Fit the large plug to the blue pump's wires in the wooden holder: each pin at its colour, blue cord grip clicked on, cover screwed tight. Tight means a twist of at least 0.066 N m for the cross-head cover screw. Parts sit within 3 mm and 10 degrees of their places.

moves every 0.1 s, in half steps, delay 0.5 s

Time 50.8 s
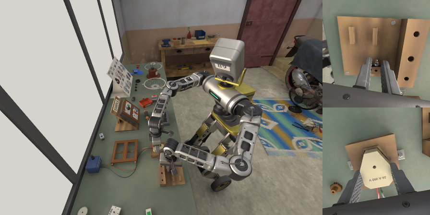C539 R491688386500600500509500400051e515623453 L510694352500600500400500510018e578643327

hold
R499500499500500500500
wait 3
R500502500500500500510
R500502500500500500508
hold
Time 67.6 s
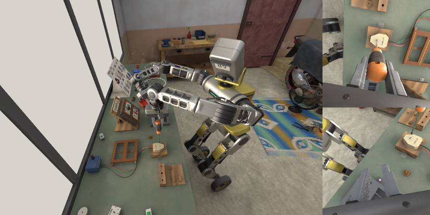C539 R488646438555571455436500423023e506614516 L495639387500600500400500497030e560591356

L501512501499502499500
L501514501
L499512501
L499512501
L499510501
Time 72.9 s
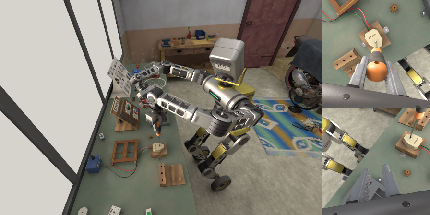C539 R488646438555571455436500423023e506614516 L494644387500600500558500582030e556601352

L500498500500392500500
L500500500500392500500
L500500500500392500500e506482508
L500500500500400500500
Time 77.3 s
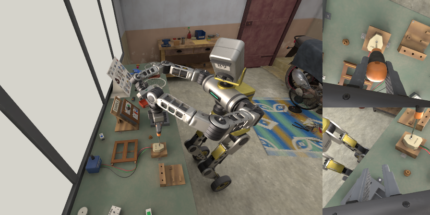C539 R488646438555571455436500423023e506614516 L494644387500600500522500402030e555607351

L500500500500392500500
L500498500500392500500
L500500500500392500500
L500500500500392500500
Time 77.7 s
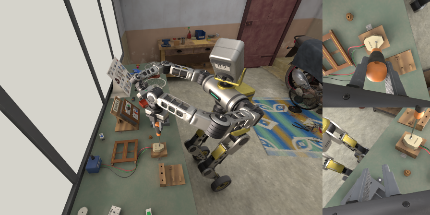C539 R488646438555571455436500423023e506614516 L494644387500600500590500456030e555604352

L500500500500392500500e506484503
L500500500500392500500
L500500500499392501500
L500500500500392500500
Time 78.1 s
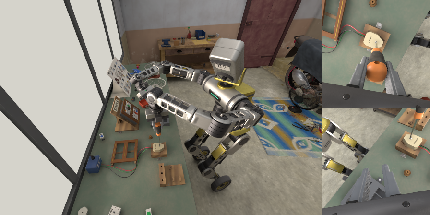C539 R488646438555571455436500423023e506614516 L494644386500600500594500533030e556603352

L500500500500392500500
L500500500500392500500
L500500500500394500500
L500500500500392500500e504482507
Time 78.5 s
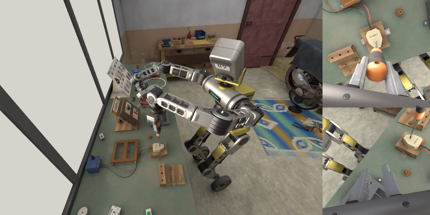C539 R488646438555571455436500423023e506614516 L494644387500600500542500591030e557600352

L500500500500392500500
L500500500500392500500
L500500500500400500500
L500506500500436500500
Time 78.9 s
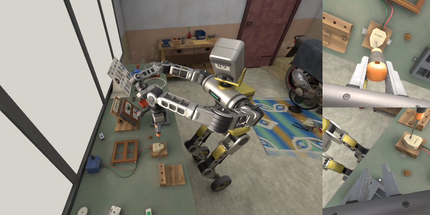C539 R488646438555571455436500423023e506614516 L494644386500600500474500596030e557598353

L500510500500476500500
hold
L500510500
hold
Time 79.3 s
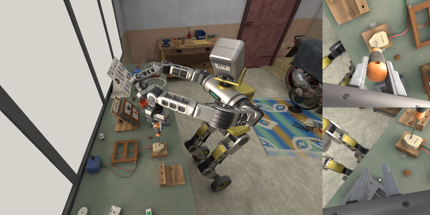C539 R488646438555571455436500423023e506614516 L494644386500600500413500549030e558595354

hold
L500512500501546499500
L500512500501590499500
L500510500501608499500
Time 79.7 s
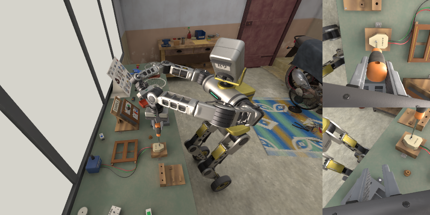C539 R488646438555571455436500423023e506614516 L494645386500600500401500512030e559594355

L500510500500610500500
L500510500500612500500
L500510500500612500500
L499510499501610499500e497512494
L499510499501610499500
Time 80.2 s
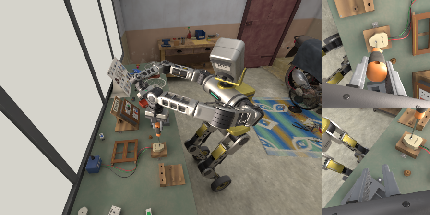C539 R488646438555571455436500423023e506614516 L494645387500600500409500542030e558595354

L499510499500610500500
L500510500500610500500
L499510499500612500500
L499510499500612500500
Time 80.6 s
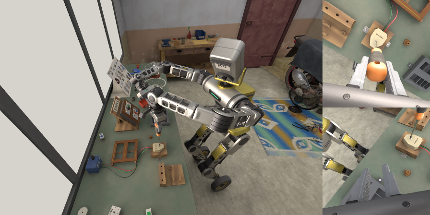C539 R488646438555571455436500423023e506614516 L494645387499600499457500590030e557598353

L499510499500610500500
L497510500500610500500
L497510500501610499500
L497510500503610500500
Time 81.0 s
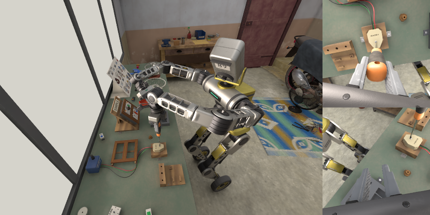C539 R488646438554571455436500423023e506614516 L494645387500600500543500590030e557600352

L500510500501612501500
L500510500501612501500e500508494
L497510500503610500500
L497510500501610499500
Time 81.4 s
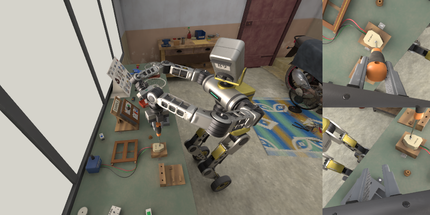C539 R488646438555571455436500423023e506614516 L494645387500600499595500532030e556603352

L499510501501612499500
L499510501503612500500
L499510501503610500500
L499510501503604500500
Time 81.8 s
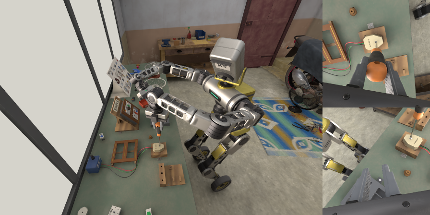C539 R488646438555571455436500423023e506614516 L495645386500600499589500454030e555605351

L499504501503568500500
L499500501503520500500
L499500501503462500500
L500498500500416500500
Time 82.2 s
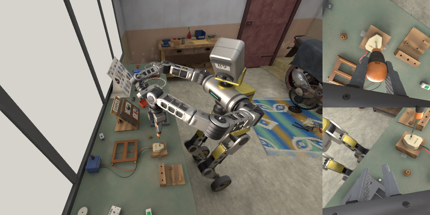C539 R488646438555571455436500423023e506614516 L494645386500600499539499408030e555606352

L500498500500396500500
L500498500500394500500e506486500
L500500500500392500500
L500500500500392500500
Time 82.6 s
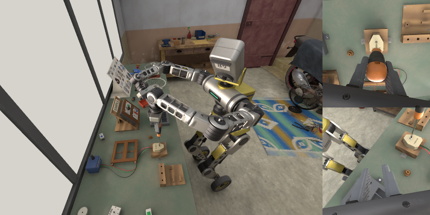C539 R488646438555571455436500423023e506614516 L494645387500600500483500401030e554608351

L500500500500392500500
L500500500500392500500
L500500500500392500500
L500500500500392500500
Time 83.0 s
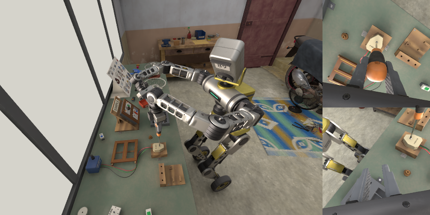C539 R488646438555571455436500423023e506614516 L494645387500600500540500409030e555606351

L500500500500392500500
L500500500500392500500e507484501
L500500500500392500500
L500500500500392500500
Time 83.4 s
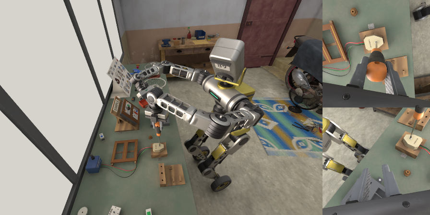C539 R488646438555571455436500423023e506614516 L494644387500600500597500474030e555604352

L500500500499392501500
L500500500500392500500
L500500500500392500500
L500500500500392500500
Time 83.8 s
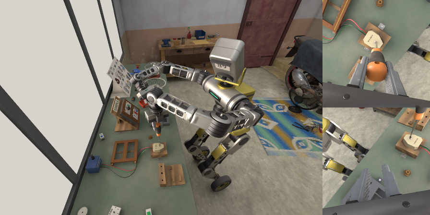C539 R488646438555571455436500423023e506614516 L494645387500600500590500543030e556602352

L500500500500392500500
L500500500500392500500e504482507
L500500500500392500500
L500500500500392500500
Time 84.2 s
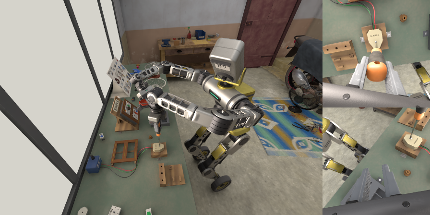C539 R488646438555571455436500423023e506614516 L494645387500600500533500595030e557600352

L500500500500394500500
L500500500500400500500
L500506500500436500500
L500510500500476500500
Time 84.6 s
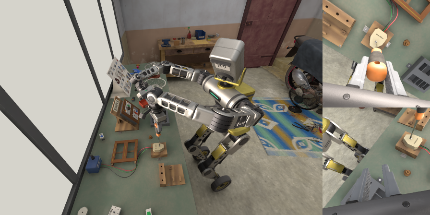C539 R488646438555571455436500423023e506614516 L494645387500600500455500589030e558597353

hold
L500512500
hold
hold
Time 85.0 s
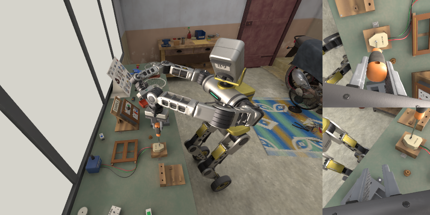C539 R488646438555571455436500423023e506614516 L494645387500600500405500531030e559594354

L499502499501484499500
L499496499501466499500
L501494499500458500500
L504494498500460500500
L503502497500476500500
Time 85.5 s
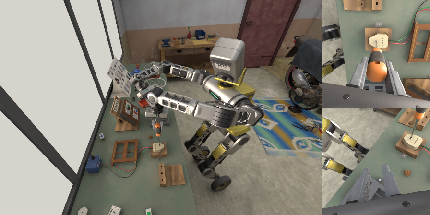C539 R488646438555571455436500423023e506614516 L494645387499600500401499512030e559594354

L501508499500492500500
L500510500
L500510500
L499508501
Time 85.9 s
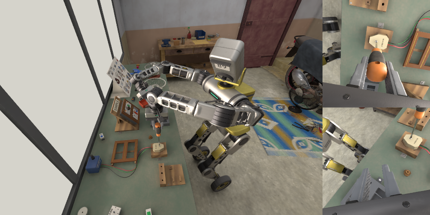C539 R488647438555571455436500423023e506614516 L494644386500600500400500496030e559593355

L496506502
hold
hold
hold
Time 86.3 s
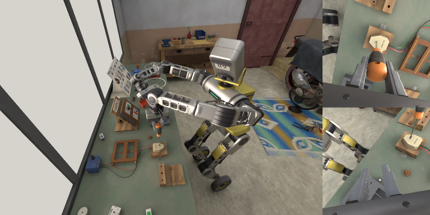C539 R488646438555571455436500423023e506614516 L495645386500600500402500481030e559593354

L499506501501544501500
L499506501500586500500
L497504500500604500500
L497504500501606501500e498512493
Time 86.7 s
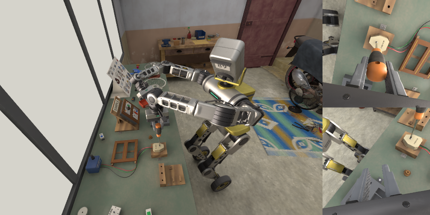C539 R488646438555571455436500423023e506614516 L494645386500600500402500481030e559593355

L500504500503608500500
L499504501501608501500
L499504501500608500500
L500504500501608499500
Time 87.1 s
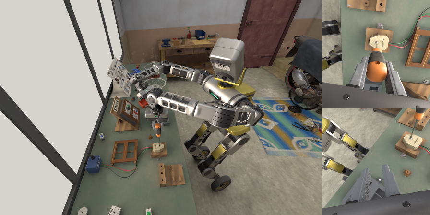C539 R488646438555571455436500423023e506614516 L494645386500600499401500511030e558594354

L500504500503608500500
L500504500503608500500
L500504500501606499500
L500504500500606500500
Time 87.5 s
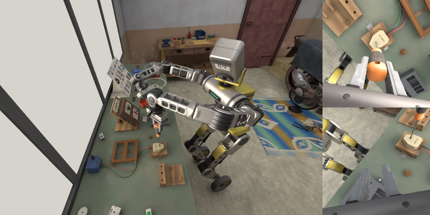C539 R488646438555571455436500423023e506614516 L494645386500600499430500571030e558597353

L500504500500608500500e497508497
L500504500501608499500
L500504500501608499500
L500504500500608500500
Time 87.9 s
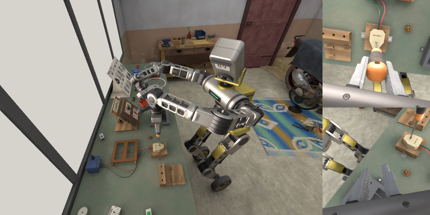C539 R488646438555571455436500423023e506614516 L494645386500600500510500599030e557600352

L500504500500608500500
L500504500500608500500
L500504500500606500500
L500504500500606500500
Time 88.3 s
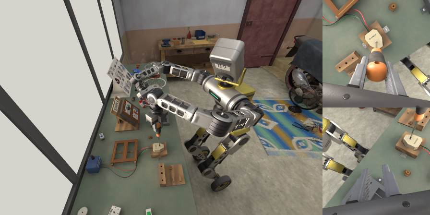C539 R488646438555571455436500423023e506614516 L494645386499600500571500571030e556602352

L500504500500608500500
L499504499500608500500e500500500
L499504499500608500500
L500504500499602501500
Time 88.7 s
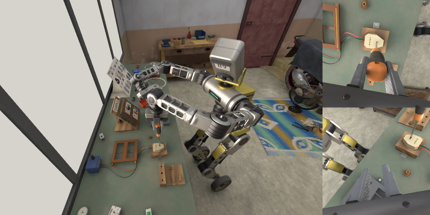C539 R488646438555571455436500423023e506614516 L494645386500600500600500500030e556605351

L500504500499578501500
L499504499500552500500
L499504499500540500500
L497504500499536501500
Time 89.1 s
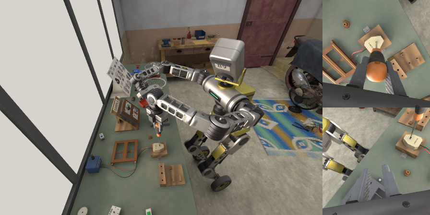C539 R488646438555571455436500423023e506614516 L494645386500600501571501430030e555606351

L497504500499536501500
L499504499500534500500
L499504499500522500500
hold
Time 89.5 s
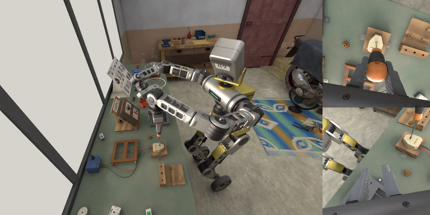C539 R488646438555571455436500423023e506614516 L494645386500600501512501401030e555607351

hold
L499496499
L499492499499494501500
L500490500499456501500
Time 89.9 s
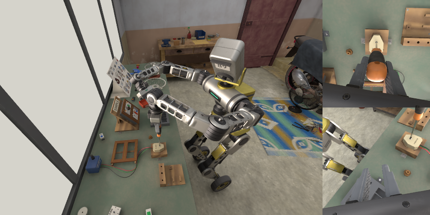C539 R488646438555571455436500423023e506614516 L494646386501600500486500401030e555607351

L501496501500416500500
L500500500500396500500
L499500499500392500500
L500498500501392501500
